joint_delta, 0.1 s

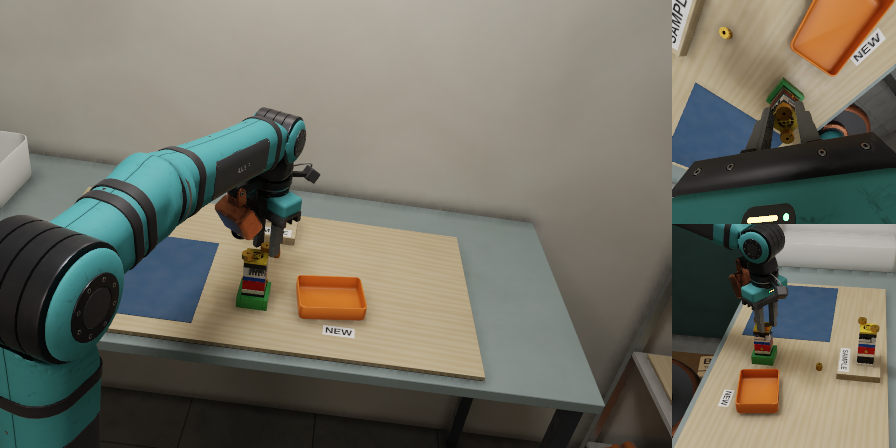R joints 5 -2 102 0 79 -160, 637 -47 954, 0 0 -100, -42 -91 0, 30. Camera -322 -348 1652, 83 15 -53, 26 -96 13

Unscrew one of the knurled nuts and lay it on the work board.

R499500500499501782500
